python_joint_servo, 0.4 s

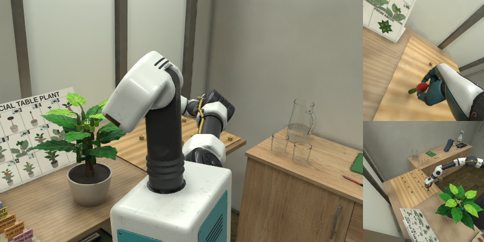R joints -45 105 46 -21 30 146, 440 -741 100, 0 0 -100, 86 -50 0, 10, tips 15 30 124, 15 66 125, 6 44 71, -10 40 63, -21 39 57. Torso joints 273. Base. Camera -237 531 823, 37 -84 -40, -90 -43 6
arm.servo_j([-0.789, 1.834, 0.796, -0.367, 0.528, 2.542])
arm.gripper.move(0.010)
arm.move_thumb(0.015, 0.030, 0.124)
arm.move_index(0.015, 0.066, 0.125)
arm.move_middle(0.006, 0.044, 0.071)
arm.move_ring(-0.010, 0.040, 0.063)
arm.move_little(-0.021, 0.039, 0.057)
torso.move(0.273)
base.move(0.000, 0.000, 0.000)

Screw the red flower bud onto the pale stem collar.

arm.servo_j([-0.534, 1.827, 0.763, -0.685, 0.697, 2.709])
arm.gripper.move(0.000)
arm.move_thumb(0.017, 0.050, 0.117)
arm.move_index(0.019, 0.045, 0.118)
arm.move_middle(0.006, 0.044, 0.066)
arm.move_ring(-0.010, 0.040, 0.059)
arm.move_little(-0.021, 0.039, 0.054)
